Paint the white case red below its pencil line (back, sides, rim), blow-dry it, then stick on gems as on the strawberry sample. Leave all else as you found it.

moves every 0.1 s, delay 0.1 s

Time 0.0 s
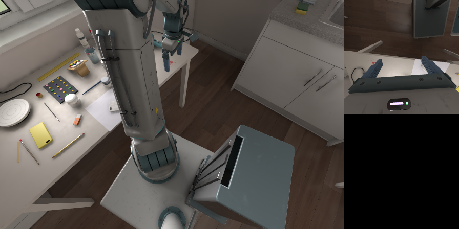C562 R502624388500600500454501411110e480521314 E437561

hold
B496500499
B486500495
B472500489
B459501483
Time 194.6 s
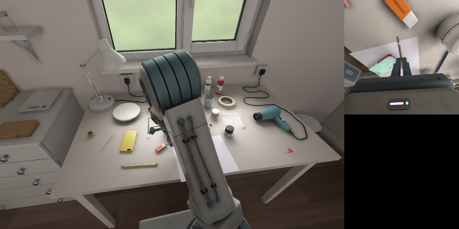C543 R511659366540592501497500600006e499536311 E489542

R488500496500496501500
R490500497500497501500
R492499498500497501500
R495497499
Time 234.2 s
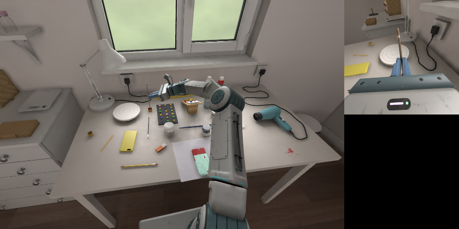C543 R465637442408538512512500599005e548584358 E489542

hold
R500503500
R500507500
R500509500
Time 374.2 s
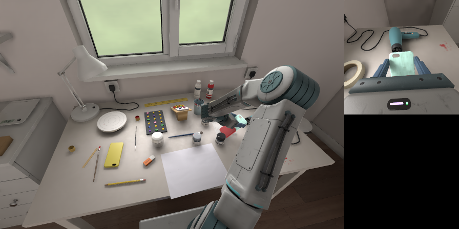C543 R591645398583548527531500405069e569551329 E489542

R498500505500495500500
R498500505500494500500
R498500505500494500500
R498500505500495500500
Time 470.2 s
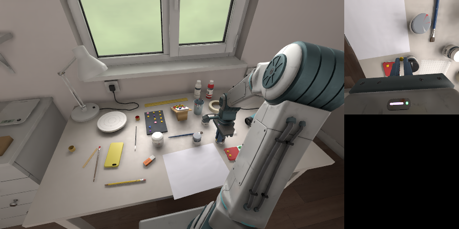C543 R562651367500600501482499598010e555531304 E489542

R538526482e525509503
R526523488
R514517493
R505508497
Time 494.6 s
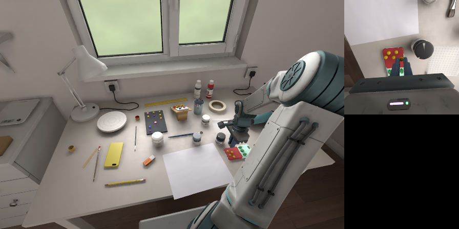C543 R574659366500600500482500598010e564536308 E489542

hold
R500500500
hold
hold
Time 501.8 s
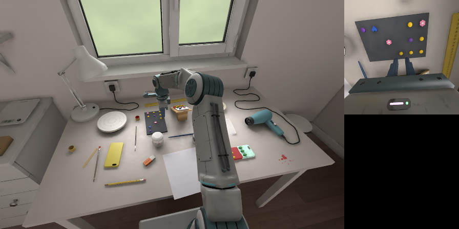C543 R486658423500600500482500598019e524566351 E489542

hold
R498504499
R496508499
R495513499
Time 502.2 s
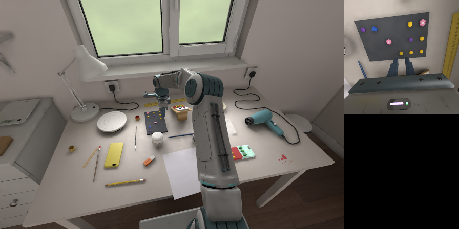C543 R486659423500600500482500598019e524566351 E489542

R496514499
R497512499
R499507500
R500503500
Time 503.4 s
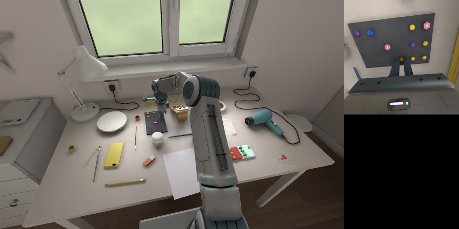C543 R484665423500600500482500598011e522569353 E489542

hold
hold
R500500500500500500495
hold
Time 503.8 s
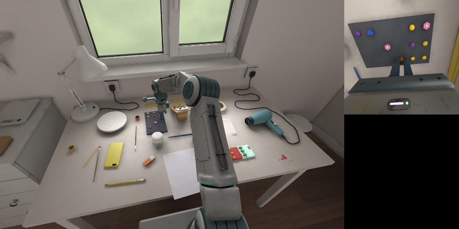C543 R484665423500600500482500598010e522569353 E489542

hold
hold
hold
hold
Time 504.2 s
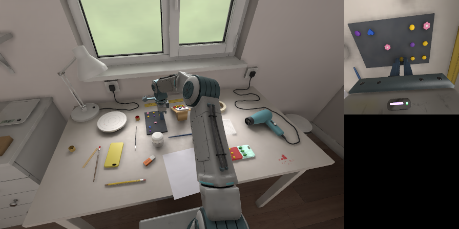C543 R484665423500600500482500598010e522569353 E489542

R501495499
R503488498
R509476494
R517466489
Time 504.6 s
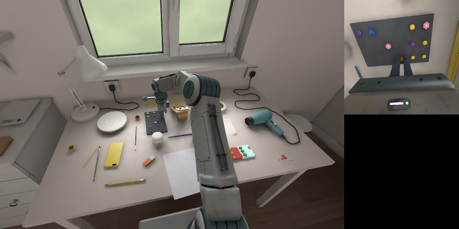C543 R485663423500600500482500598010e523568352 E489542

R524459483
R528458480e522467475
R530461479
R533467479
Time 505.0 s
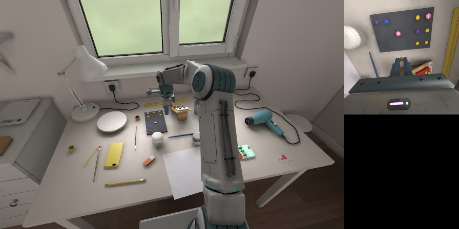C543 R494647416500600501482499598010e530555343 E489542

R536479476
R539492473
R542502472
R542506472
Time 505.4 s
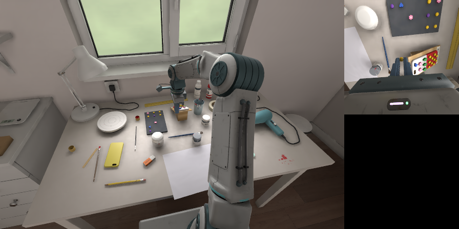C543 R508638406500600501482499598010e538543331 E489542

R543508472
R543508471e518488477
R542508471e518489477
R542508471
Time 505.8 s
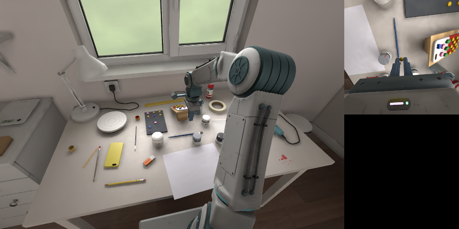C543 R526641394500600500482500598010e545537321 E489542

R542509472
R543509472
R543508472
R542508471
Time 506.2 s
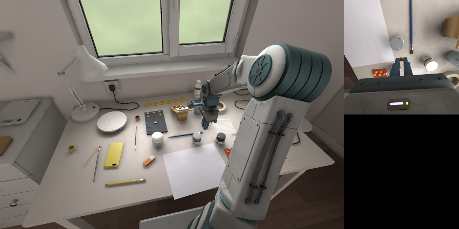C543 R544644383500600500482500598010e551533312 E489542

R542508471
R542509471
R542513472
R540518473e519503491
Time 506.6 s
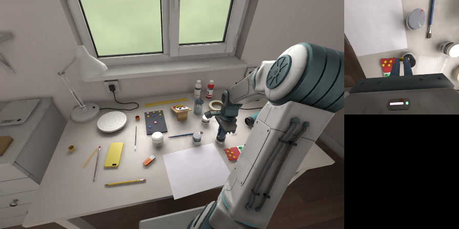C543 R562648370500600500482500598010e555531305 E489542

R538524475
R533527478
R522523485
R512516493
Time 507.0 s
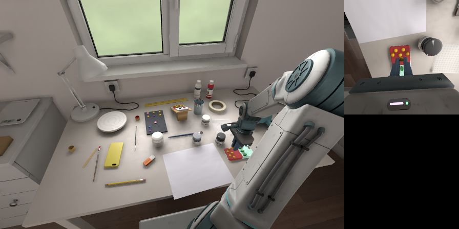C543 R577657360500600500482500598010e563533303 E489542

R505508497
R501503499
hold
hold
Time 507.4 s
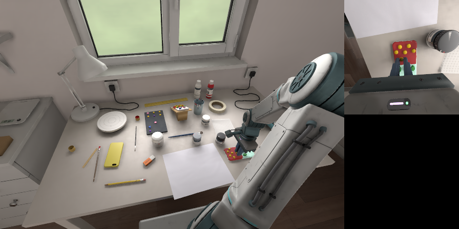C543 R581662358500600500482500598010e566535304 E489542

hold
R499502500
R499504499
R499507499
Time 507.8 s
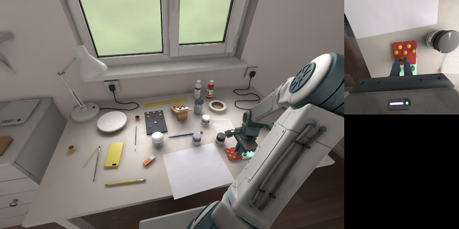C543 R581662358500600500482500598010e566535304 E489542

R499509499
R500508499
R500505500
hold
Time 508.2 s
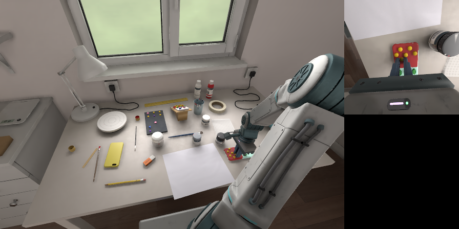C543 R580665357500600500482500598010e567536306 E489542

hold
R500503500
R500502500500500500507
hold
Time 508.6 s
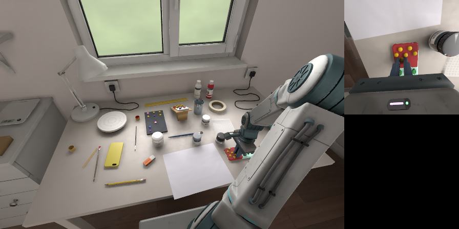C543 R580665357500600500482500598010e567536306 E489542

R500502500500500500510
R500502500500500500504
hold
hold
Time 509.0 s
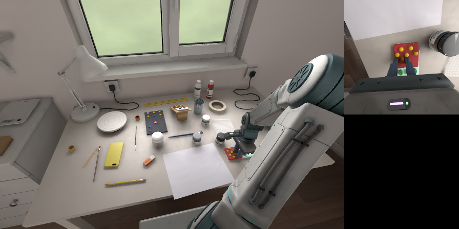C543 R580665357500600500482500598014e567536306 E489542

hold
hold
hold
R500500500
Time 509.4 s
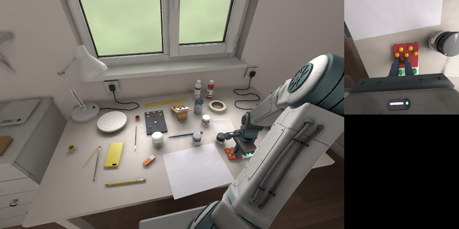C543 R580665357500600500482500598014e567536306 E489542

R500497500
R500495500
R500493500
hold
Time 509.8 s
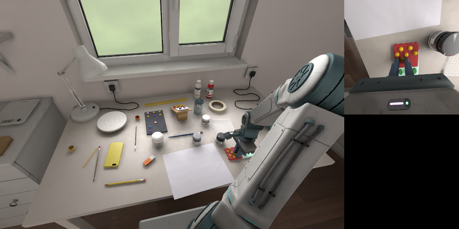C543 R580664357500600500482500598014e566535305 E489542

hold
hold
R500500500500500500494
hold
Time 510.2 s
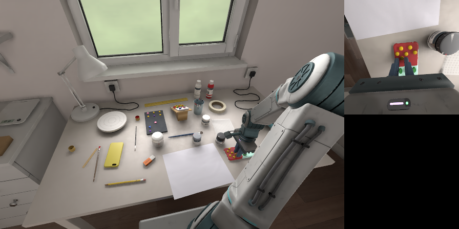C543 R580663357500600500482500598014e566535304 E489542

hold
R500501500
R500502500500500500494
R500503500
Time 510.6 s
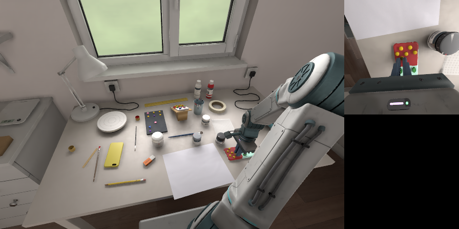C543 R580663357500600500482500598006e566535305 E489542

R500503500
R500504500
R500505500
hold
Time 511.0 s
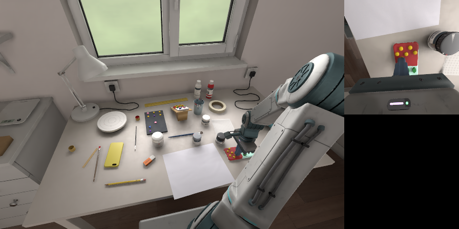C543 R580663357500600500482500598000e566535305 E489542

hold
R499499501
R497493502
R488482507
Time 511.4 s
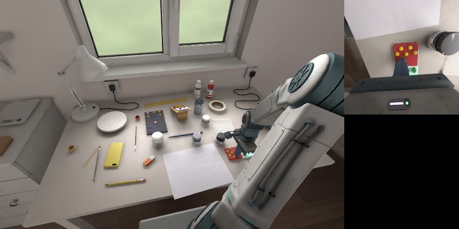C543 R580663357500600500482500598000e566535305 E489542

R479474513500500500510
R470472519500500500506
R464475522500500500496
R460480524e485496504
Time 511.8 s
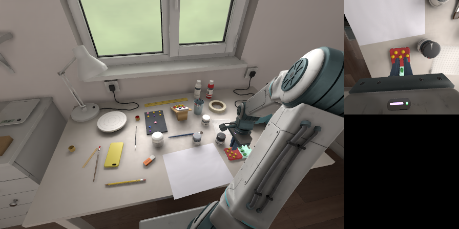C543 R572654362500600500482500598004e559532303 E489542

R458485525500500500505
R458489526
R456491527
R456491527
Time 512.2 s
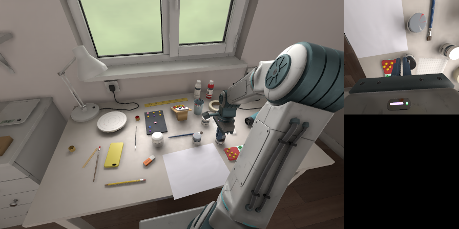C543 R555647373501600500482500598006e553531306 E489542

R456491527500500500504
R456492526
R456492527e491509520
R457492527
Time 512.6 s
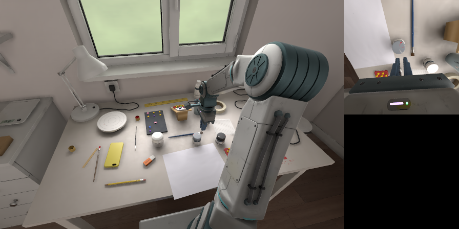C543 R537644384501600500482500598009e547533313 E489542

R457492527
R456492527
R456492527500500501504
R457494527
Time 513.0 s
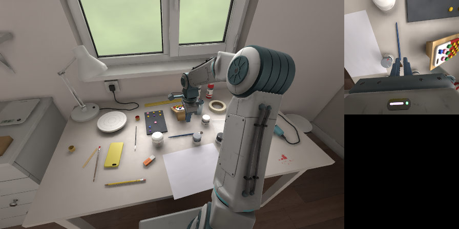C543 R516639397501600500482500598009e540539325 E489542

R457499526501500500500
R458508525
R459515525500500500503e481525530
R460520525e481529530
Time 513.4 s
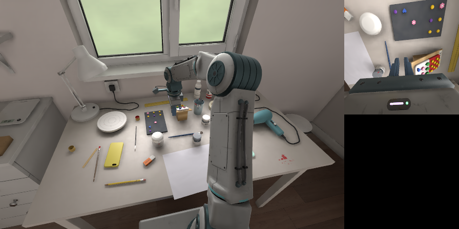C543 R500640406500600500482500598013e534545333 E489542

R460522525
R460523524
R460522524
R461522524
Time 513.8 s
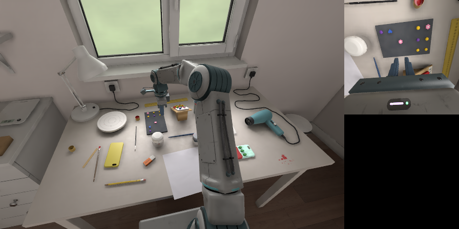C543 R483649417500600499482501598016e524558346 E489542

R463521523501500500503
R471517518
R480511512
R490504506
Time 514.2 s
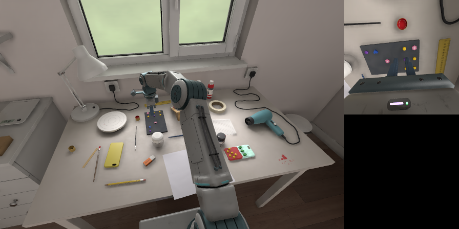C543 R467658426501600500482500598019e510575354 E489542

R497501503
hold
hold
hold
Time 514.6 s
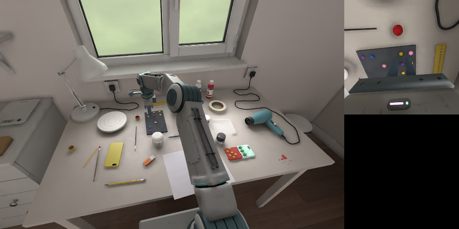C543 R466658427500600500482500598019e509577355 E489542

R499504499
R497509499
R496513499
R496514499
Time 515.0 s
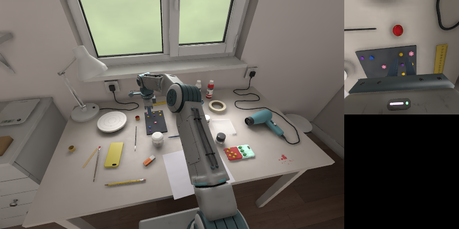C543 R465660427500600500482500598019e509577355 E489542

R498511498
R499507499
R500503500
hold
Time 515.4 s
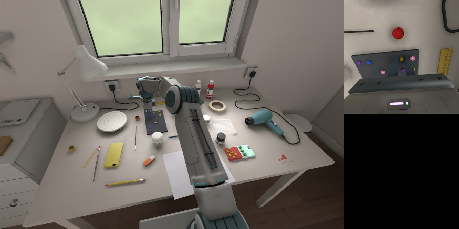C543 R464665427500600500482500598019e508579356 E489542

hold
R501500500500500500491
hold
hold
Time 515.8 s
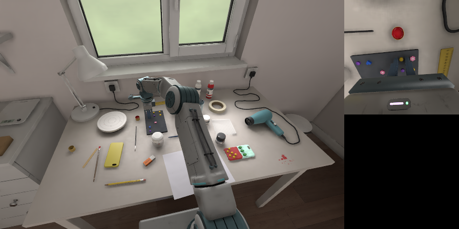C543 R464665427500600500482500598011e508579356 E489542

R500500500500500500497
hold
hold
R500500500500500500495
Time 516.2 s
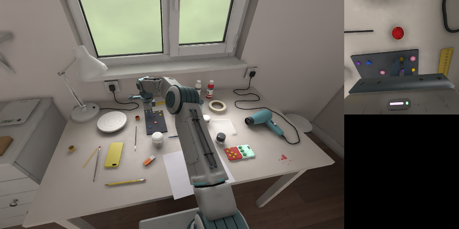C543 R464665427500600500482500598010e508579356 E489542

hold
hold
hold
hold
